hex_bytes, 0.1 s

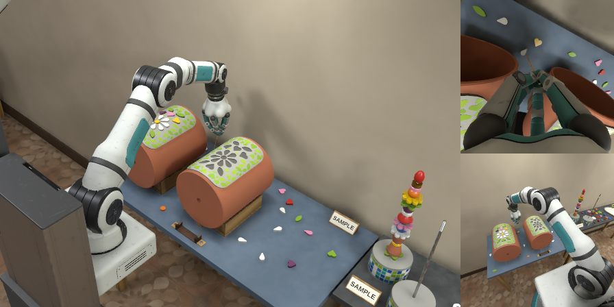R 3 1110 1583, 8 100 4, 31 1 -95, 0, tips 0 -9 148, 7 -5 151, 6 3 149, -1 5 149, -6 -2 146. Base. Camera 1298, 3 61 79, 100 -4 0

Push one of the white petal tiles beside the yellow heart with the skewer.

8607AC80D800800800F2B800800800800800800800800800800800800800800800800800800
